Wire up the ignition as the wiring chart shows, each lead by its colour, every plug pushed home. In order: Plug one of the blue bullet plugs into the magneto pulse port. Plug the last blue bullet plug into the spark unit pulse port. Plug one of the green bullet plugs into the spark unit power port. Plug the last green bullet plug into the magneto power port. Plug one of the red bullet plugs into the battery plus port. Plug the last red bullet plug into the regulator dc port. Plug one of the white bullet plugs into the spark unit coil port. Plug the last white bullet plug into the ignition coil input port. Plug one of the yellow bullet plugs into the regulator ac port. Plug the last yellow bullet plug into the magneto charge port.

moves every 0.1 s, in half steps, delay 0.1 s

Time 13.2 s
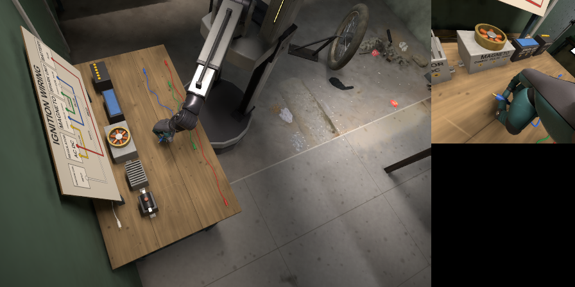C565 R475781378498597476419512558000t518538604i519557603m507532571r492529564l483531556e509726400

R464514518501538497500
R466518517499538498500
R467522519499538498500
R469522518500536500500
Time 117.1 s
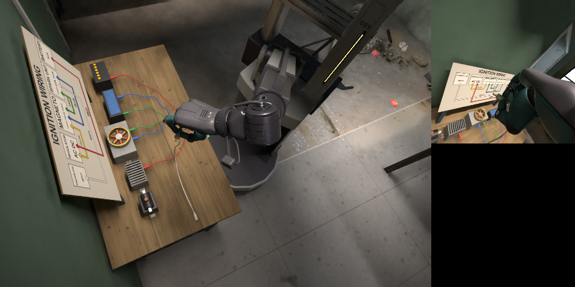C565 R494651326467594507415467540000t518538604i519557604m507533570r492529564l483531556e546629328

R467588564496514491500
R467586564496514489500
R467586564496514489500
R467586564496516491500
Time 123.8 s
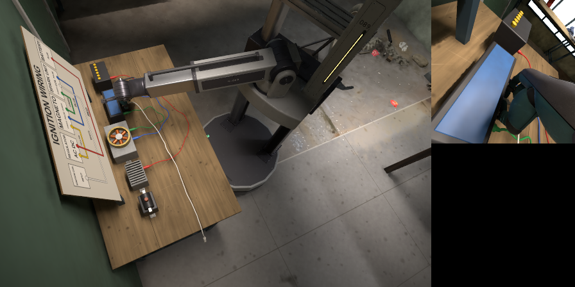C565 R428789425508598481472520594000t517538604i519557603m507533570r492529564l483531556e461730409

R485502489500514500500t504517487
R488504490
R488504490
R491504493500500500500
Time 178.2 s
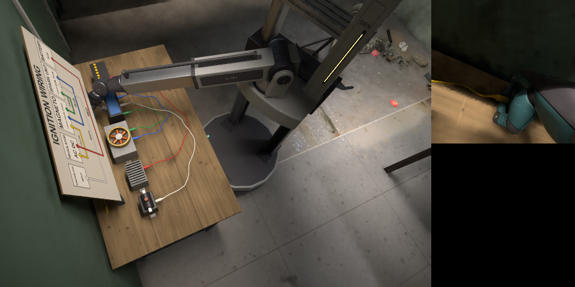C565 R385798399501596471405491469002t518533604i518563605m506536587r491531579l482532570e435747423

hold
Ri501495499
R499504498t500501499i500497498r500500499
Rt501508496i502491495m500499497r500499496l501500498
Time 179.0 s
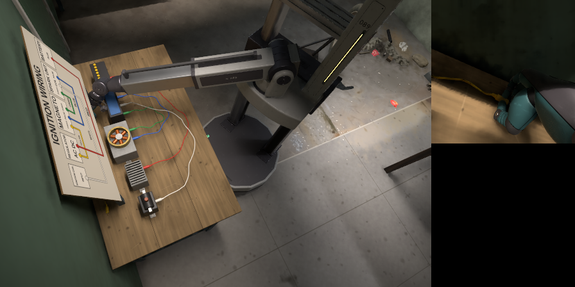C565 R385798399501596471405491469000t518536604i520556602m506534583r491530575l483531566e435747423

Rm500499496r500499496l501499496
Rm500499496r500499496l501499496
Rm500499496r500499496l500500497
R501500497t501518487m500499496r500499496l500500498
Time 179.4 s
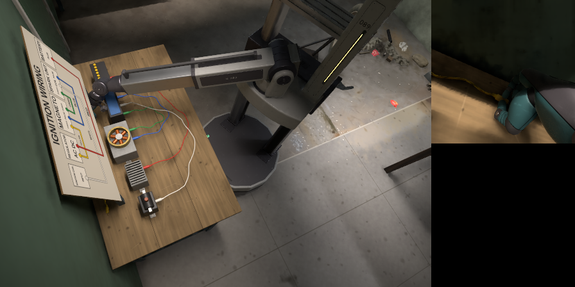C565 R385798399501596471405491469000t518537604i519556603m506533579r492529571l484530561e435747423

R504496499m500499496r500499496l500500498
R507488497500502500500t501517488i503487492m500499496r500500496l500501498
R522476490501514502500t501512491i502491495m500500496r500500496
R536468482501528504500t500509493i501494497r500500496l500501499
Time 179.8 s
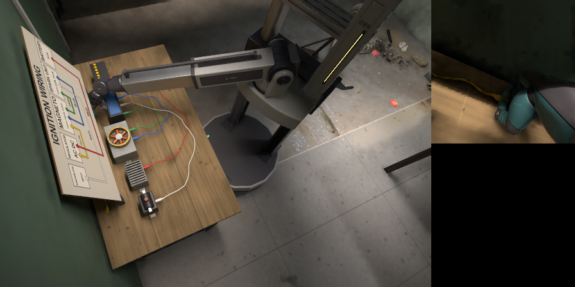C565 R386797399501596471405491469000t518537604i519556603m507532574r492528568l484530558e436746423

R545464477502536506500t501510493i501493496m500501498
R545464477502536506500t501512492i501491495m500501498
R543468479501534504500t501513490i502489494r500501498
R540472482500530504500t502515488i503488492
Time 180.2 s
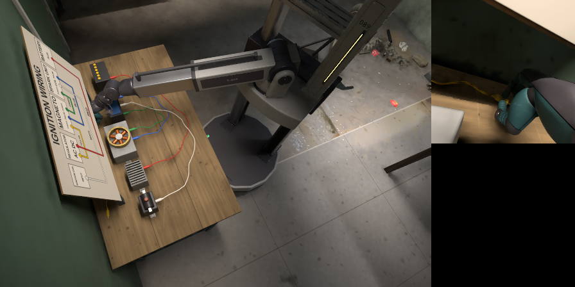C565 R393790396492596472401488488000t518537604i519557603m507532571r492528565l483531556e451739414

R539474489500524504500t502517487i503486491
R536476495500520504500t502518486i503485490
R534478500498514507500
R535480502498510507500
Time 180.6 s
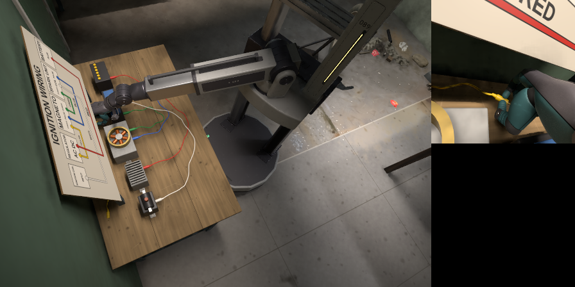C565 R402782394483595474402485509000t518537604i519556603m507533570r492529564l483531556e463735408

R534478504498508505500t502517486i503487491
R530476506498506505500t501513490i502491495r500500498
R526474507t500509493i501494497
R524472508499502503500
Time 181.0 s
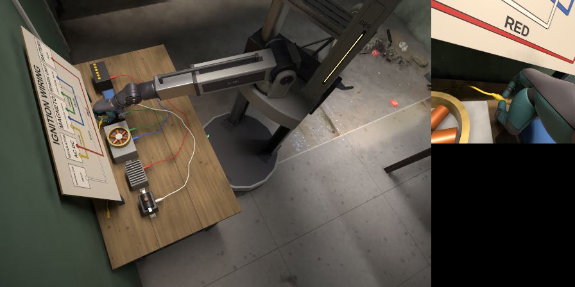C565 R407778395477594474403481515000t518538604i519556603m507533570r492529564l483531556e472732409

R521466509499498503500
R519460510499496503500t502508494
R512454510501492502500
R506452510503490501500
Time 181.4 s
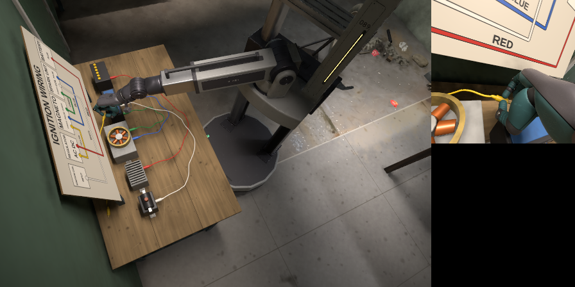C565 R412771398475593473404478515000t517538604i519557604m507533570r492529564l483531556e478726412

R495446510504486499500
R491440510505482496500
R485432510507478495500
R480424510509476495500
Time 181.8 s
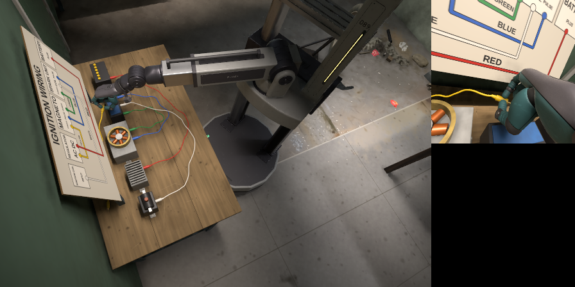C565 R413759401477593472403478507000t518538604i519558605m507533570r492529564l483531556e477716416

R476416509510474494500
R473412508512472493500
R471408509514472491500t501510493i502491495
R471406509514474491500t501509494i502492496
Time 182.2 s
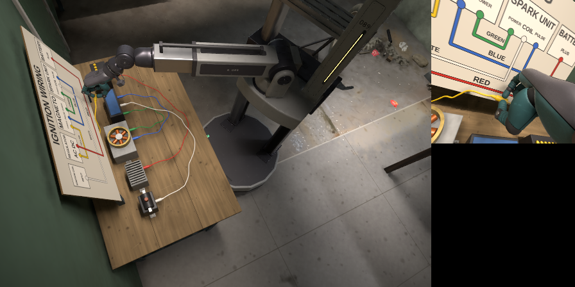C565 R408740405487596476402483486000t518538604i519558605m507533570r492529564l483531556e468699421

R469402510514478491500t501510492i502491494
R470402511514480492500t501509493i501492495
R472408511512482491500t501508494
R476418509512486491500
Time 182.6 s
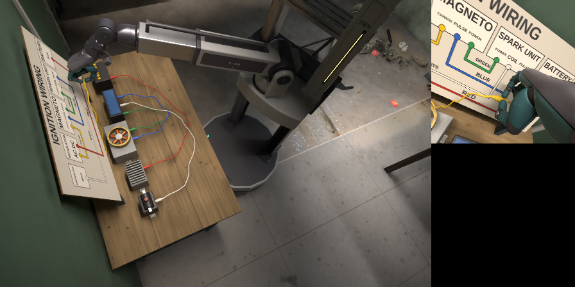C565 R403722407496599484405491470000t518538603i520557605m507533570r492529564l483531556e455678424

R481434507510490492500
R486452503506492493500
R494472496
R500482489
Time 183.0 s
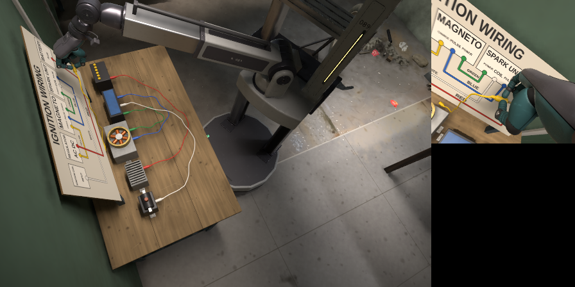C565 R399705410503600491408499460000t518538603i519558605m507533570r492529564l483531556e447663425

R506490481
R509492477
R510492475
R511492472
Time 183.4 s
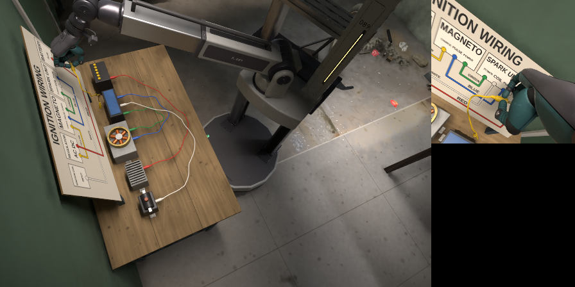C565 R399702408503600491409500459000t518538603i519558605m507533570r492529564l483531556e447659423

R511494472
R510496475
R504498483
R501500491
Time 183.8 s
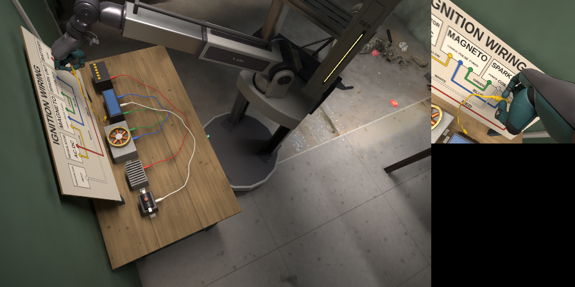C565 R402700404503600491409500459000t518538603i519558605m507533570r492529564l483531556e449658419

hold
hold
hold
R506474500502504499500
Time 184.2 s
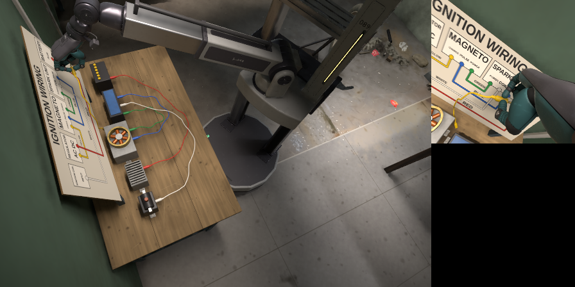C565 R402699403503600491409500459000t518538603i519558605m507533570r492529564l483531556e449658418

R512444504502508499500
R517422506500512500500
R520416507500514500500
R522414507500514500500t502509494i501491495
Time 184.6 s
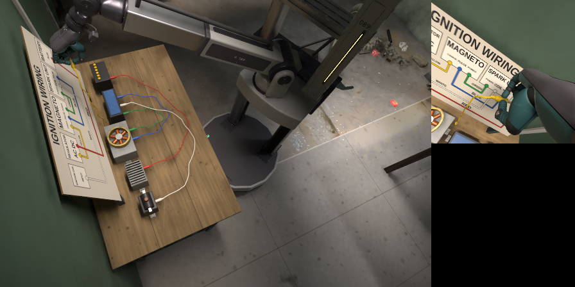C565 R404692404503600492407500463000t518538603i519558605m507533570r492529564l483531556e452649418

R526416507500514500500t502511492i501490493
R543428511502516499500t502513491i502488492
R561444513502518499500t502515490i503486491
R577466516502516499500t503516488i504485489
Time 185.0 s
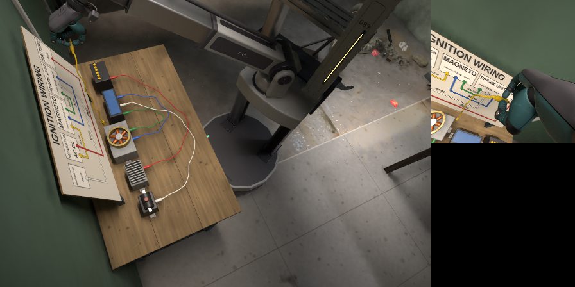C565 R410672407502600491403499475000t518538603i519558605m507533570r492529564l483531556e459634418

R586486517500516500500t503518487i503483487
R590498517499516498500
R591502514501516497500i504484488
R591504514501516497500
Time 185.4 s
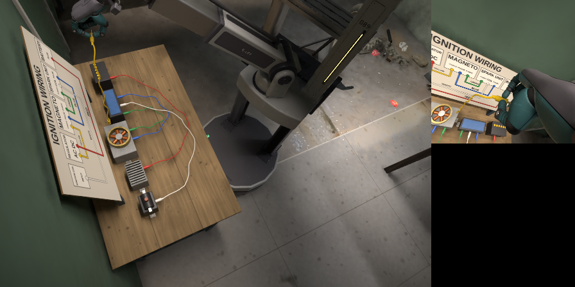C565 R427666411500600491401499487000t518538604i519557605m507533570r492529564l483531556e477631420

R589506515502516499500
R585504515502514499500
R578504507501512497500
R558504484501510497500
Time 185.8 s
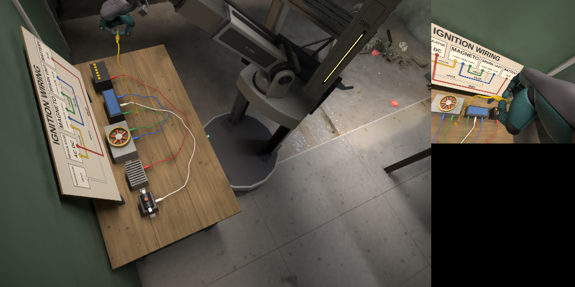C565 R446666416499600491400499498000t518538604i519557605m507533570r492529564l483531556e496632421

R538508460501508497500
R528518444501508497500
R526528445499508498500
R518522463
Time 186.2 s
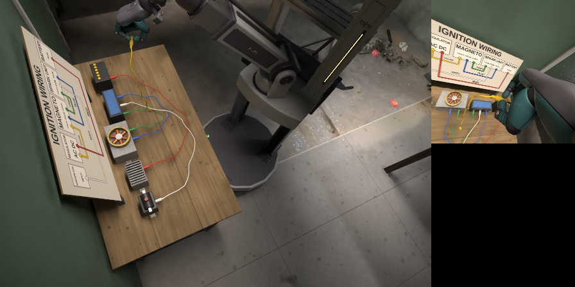C565 R456668410499600491400500505000t518538604i519557605m507533570r492529564l483531556e505634415

hold
R500504494t502516488i503485489
Rt502512492i502489493
Rt501508494i501492495
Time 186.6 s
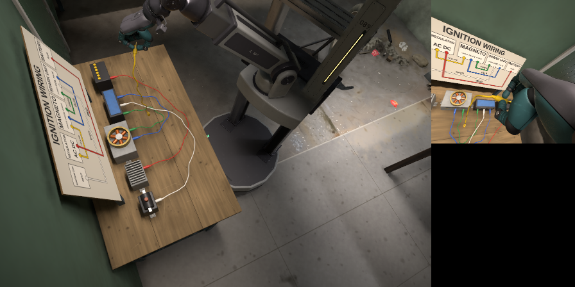C565 R458670406499600491400500507000t518538604i519557605m507533570r492529564l483531556e507636411

R500502496
Ri498492495
Rt502508495
hold
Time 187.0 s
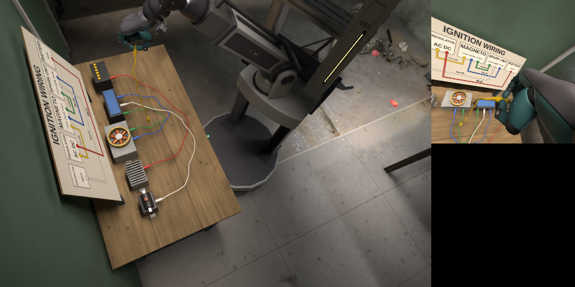C565 R458670406499600491400500507000t518538603i519558605m507533570r492529564l483531556e507636411

B498505500
B495514500
B491524500
B487533500
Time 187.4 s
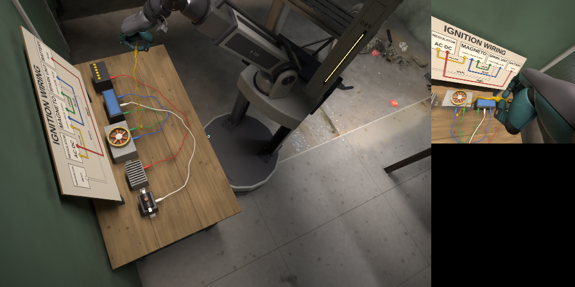C565 R460671405500600490400500507000t519538603i519558605m507533570r492529564l483531556e510636410

B484540500
B482546500
B480550500
B479552500
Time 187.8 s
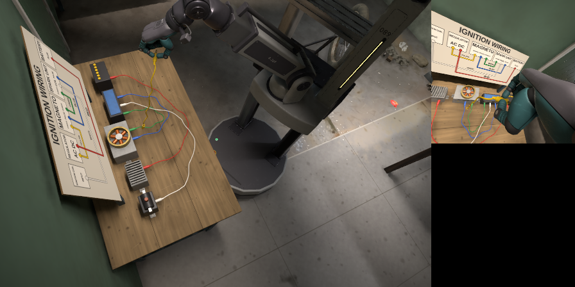C565 R476670399499600491400500507000t519538603i519558605m507533570r492529564l483531556e526636404

B480552500
B481550499
B483545499
Rt500508495i502491494 B485538500
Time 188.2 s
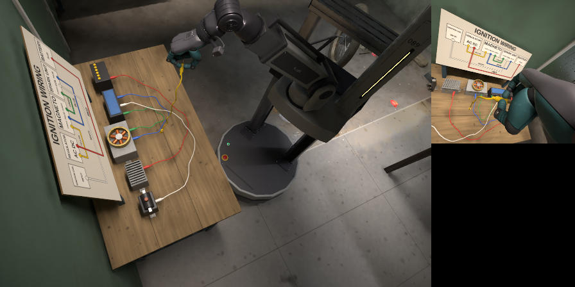C565 R495670392499600491400500507000t519538603i519558605m507533570r492529564l483531556e547636396

B488529500
B492520500
B496510500
hold
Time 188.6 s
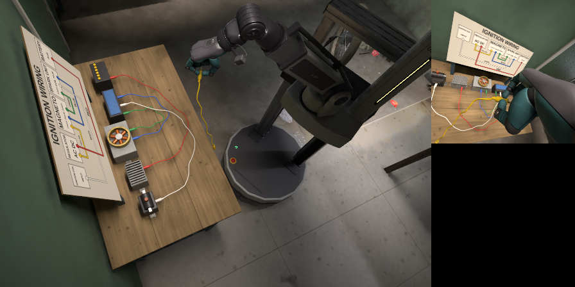C565 R511670386499600491400500507000t519538603i519558605m507533570r492529564l483531556e559637392

hold
Rt500507496
hold
hold
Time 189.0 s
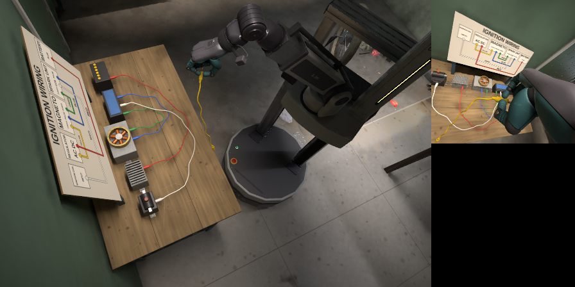C565 R511671386499600491400500507000t519538603i519558605m507533570r492529564l483531556e560637391

hold
hold
R500502496
hold
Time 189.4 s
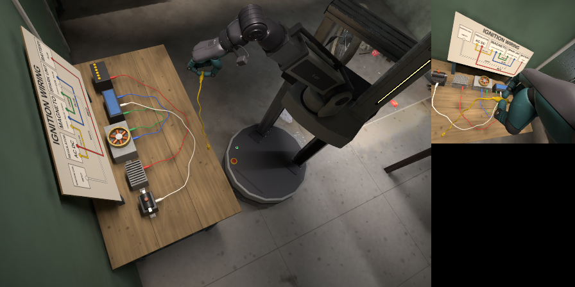C565 R511670386499600491400500507000t519538603i519558605m507533570r492529564l483531556e561636391

hold
hold
hold
R514510469500504500500
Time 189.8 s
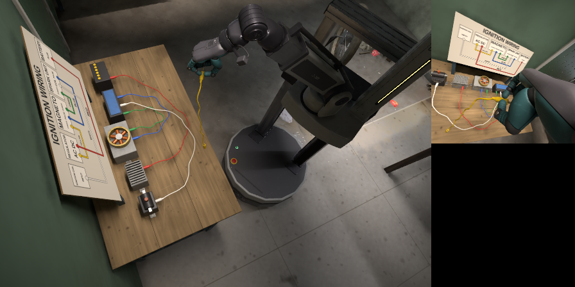C565 R511670386499600491400500507000t519538603i519558605m507533570r492529564l483531556e561636391

R529520442500508500500
R541528422500512500500
R543530417502512499500t499509495i502489493
R543530415502512499500t500511493i503488491
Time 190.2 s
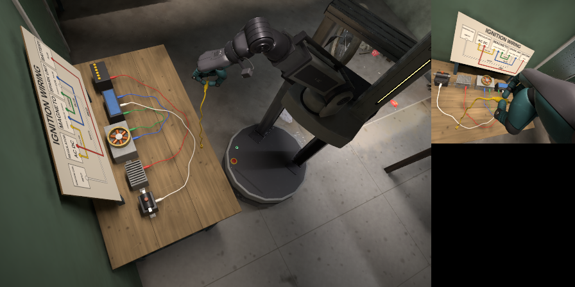C565 R516673377498600491401500512000t519538603i519558605m507533570r492529564l483531556e566639383

R543530415499512498500t501513492i502487490
R544530415499514498500t502513493i501489492r500500499
R544530415500514500500t503514492i503489492
R535524429500510500500t503515491i503488491
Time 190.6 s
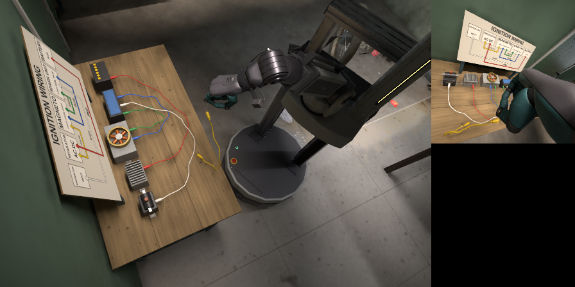C565 R526679360498600491402500522000t517542601i520551600m507533570r492529564l483531556e574645367

R517514461t503515490i503487490
Rt503515490
hold
R502502495500500500500t503512492i503490492m500499499r500500498l500500499
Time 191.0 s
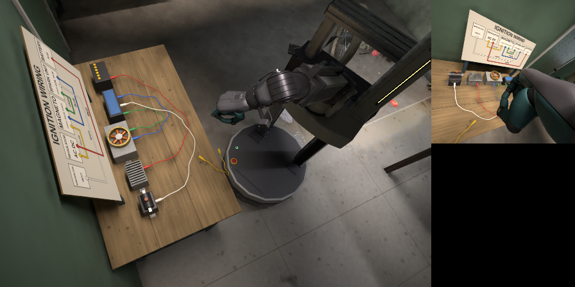C565 R530682352497600491404499526000t517543602i520551601m507533570r492529564l483531556e578647359

Rt502507496i502494495m501499498r500499497l501499498
Rt501501499i501499498m501499498
Rt500498501i500502500m500500499l501500500
Rt500498501m500501503r499501502l500500504
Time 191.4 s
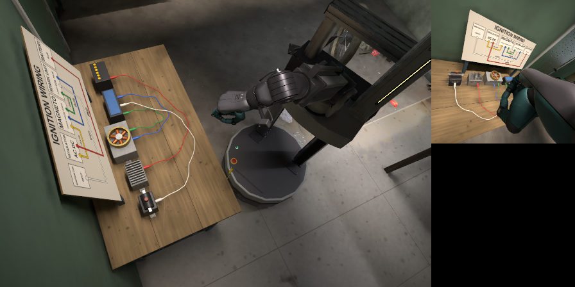C565 R530682351497600491404499526000t517543602i520552601m507532568r493528562l483531554e578647359

Rm499501506r499502504l500500507
Rt501501500i501498499m500501508r499502505l500500507
Rt502508494i502492494r500501504l501501506
Rt503515490i503487490m500501502r499500500l501500502
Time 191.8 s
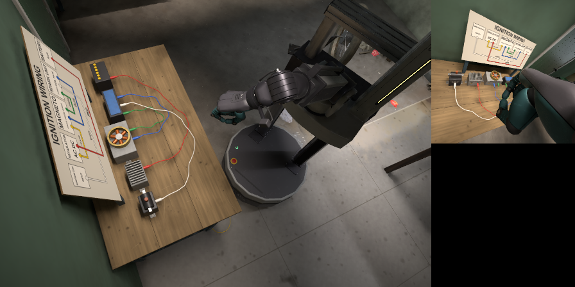C565 R530682351497600491404499526000t517540603i520554601m507532573r492529567l483531559e578647359

Rt502514490m500500497r500500496l501500498
Rt501508495i502494495m500499496l501500496
Rt501503498i502498498m500499496r500500496l501500496
Rt500497501i501502500m500499496r500499496l500500496 B499496500
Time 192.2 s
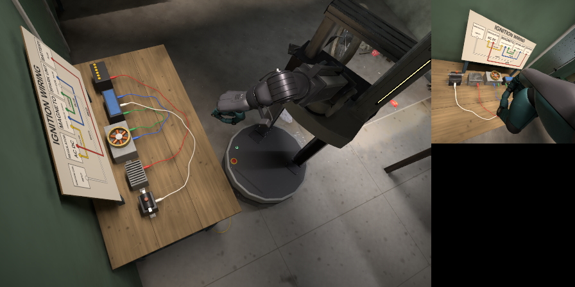C565 R530682351497600491404499526000t517543601i520551600m507533574r492529567l483531559e578647359

Rt500496502i500503501m500500497l501500500 B497488500
Rt500497501m500501502r499500500l501500504 B495477500
Rt501504498i500497498m500501506r499501504l501500507 B493467500
Rt502512493i502490494 B491458500
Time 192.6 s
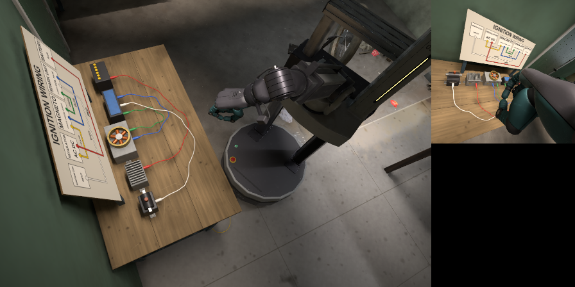C565 R529682354497600491404499526000t517539603i521554600m507532570r492529563l483531556e575647364

Rt503517489i503486490m500500501r500500499l501501502 B489451500
Rt502511493i502491494m500499496r500500496l500500497 B488446500
Rt501506496i502495496 B488444500
Rt500501499i501500499m500499496r500500496l500500496 B488445500
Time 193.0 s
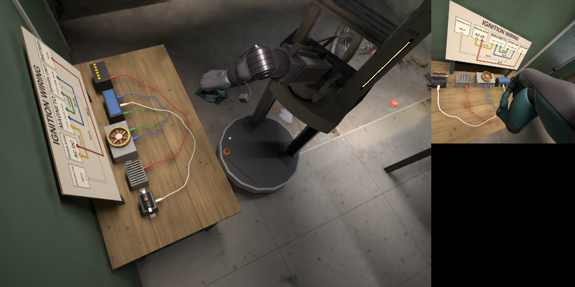C565 R518682369497600491404499526000t518542601i520551600m507533574r492529568l483531560e563647380

R500504494t500497502i501503501m500500496r500499497 B489449500
Rm500501500r500500499l501500502 B490454500
Rt500498501i500502501m500501504r500500502l501500505 B492461500
Rt500504498i500496498m499501507r500501504l501500507 B494471500
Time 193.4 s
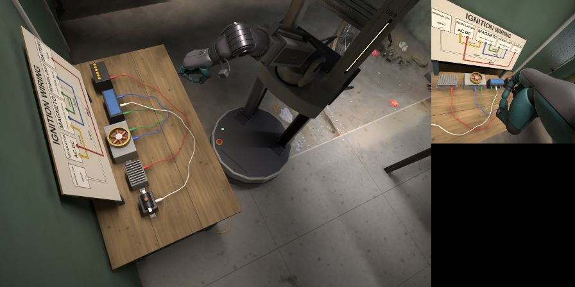C565 R504682388497600491404499526000t517541602i521554600m507532569r492529563l483531555e551647397

Rt502512492i502490493l501501505 B496482500
Rt503516489i503486490m500500501r499500499l501501501
Rt502512492i502491493m500499496r499500496l501500497
Rt501506497i502495497l501500496
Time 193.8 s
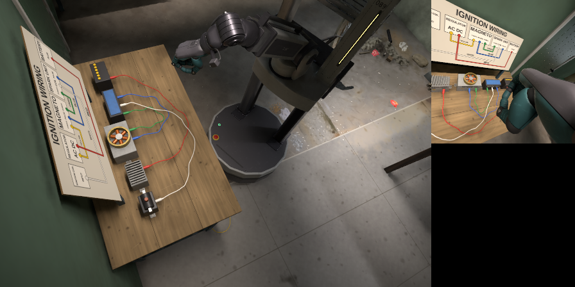C565 R498682397497600491404499526000t517542601i520552599m507533575r492530568l483531561e546647404

Rt500501500i501499500m500499496r500500496l500500496
Rt500497501i500503501m500499496r500499497l500500497
Rt500497501m500501500r500500499l501500502
Rm500501504r500500502l501500505
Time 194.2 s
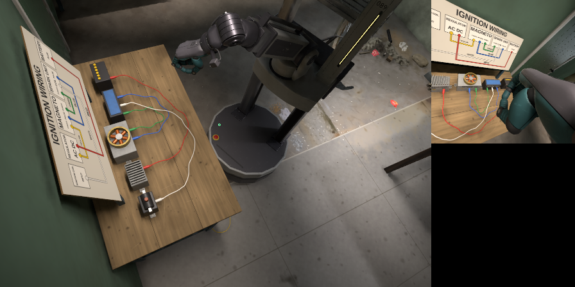C565 R498682396497600491404499526000t517541602i520552600m507532571r492529564l483531556e546647404

Rt501504498i501496498m500502507r500501504l501500507
Rt502512493i502490494m500501505
Rt503516489i503486490m500500501r500500499l501500501
R502502495t502512491i502490492m500499495l500500498
